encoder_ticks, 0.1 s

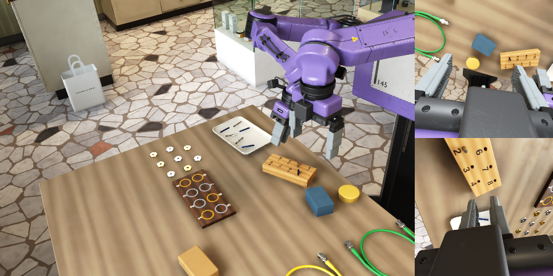R joints 107 39 82 113 50 110 119, 486 -127 94, 26 -15 -95, 96 15 24, 21. L joints 140 1 36 62 9 -103 63, 568 69 236, 0 0 -100, 0 -100 0, 94. Torso joints 623. Camera 1116 541 778, -41 -70 -59, -81 57 -10
3261,2497,2976,3336,2617,3304,3405,21,3643,2054,2458,2748,2155,879,2765,94,623

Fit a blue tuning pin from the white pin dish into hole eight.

3315,2495,2901,3385,2547,3315,3330,21,3643,2054,2458,2748,2155,880,2765,94,623
